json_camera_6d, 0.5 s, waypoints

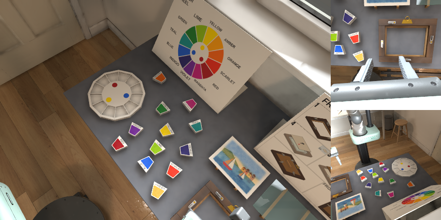R 85 285 515, 9 22 97, 72 66 -22, 57. Camera 771, 3 -42 -91
{"arm": {"position": [0.085, 0.285, 0.515], "rotation": [0.689, -0.717, 0.101, 0.719, 0.660, -0.219], "gripper": 0.057}}

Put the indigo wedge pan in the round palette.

{"arm": {"position": [0.078, 0.177, 0.662], "rotation": [0.170, -0.985, 0.028, 0.985, 0.169, -0.043], "gripper": 0.058}}
